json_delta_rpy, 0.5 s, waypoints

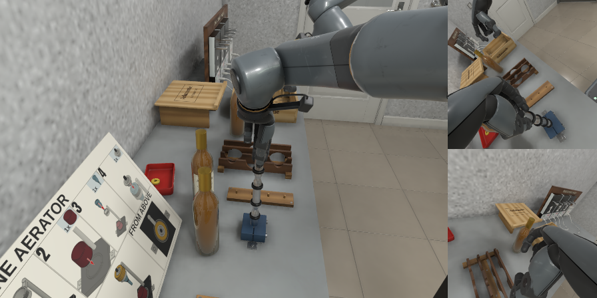R 411 -424 266, 23 12 -96, 44 -90 -1, 23, tips 17 19 108, 26 74 109, 6 44 75, -13 40 66. L 499 -115 232, 4 17 -98, 20 96 17, 10, tips 18 -33 124, 25 -60 124, 6 -60 125, -14 -43 57. Camera 586 443 616, -1 -84 -54, -100 1 1

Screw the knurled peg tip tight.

{"right": {"position": {"x": 0.6, "y": -0.9, "z": -0.8}, "rotation": {"roll": -0.1, "pitch": -0.3, "yaw": 0.2}, "grip": 0.25, "thumb": {"thumb_x": 0.0, "thumb_y": 0.1, "thumb_z": 0.0}, "index": {"index_x": 0.3, "index_y": 0.8, "index_z": 0.0}, "middle": {"middle_x": 0.0, "middle_y": 0.0, "middle_z": 0.1}, "ring": {"ring_x": -0.2, "ring_y": -0.2, "ring_z": -0.5}}, "left": {"position": {"x": -0.4, "y": -0.7, "z": -0.3}, "rotation": {"roll": 0.5, "pitch": 0.6, "yaw": -42.6}, "grip": 0.00, "thumb": {"thumb_x": 1.2, "thumb_y": -24.0, "thumb_z": -10.0}, "index": {"index_x": -1.0, "index_y": 10.2, "index_z": -2.9}, "middle": {"middle_x": 0.0, "middle_y": 11.9, "middle_z": -5.4}, "ring": {"ring_x": 0.1, "ring_y": -0.1, "ring_z": 0.0}}}
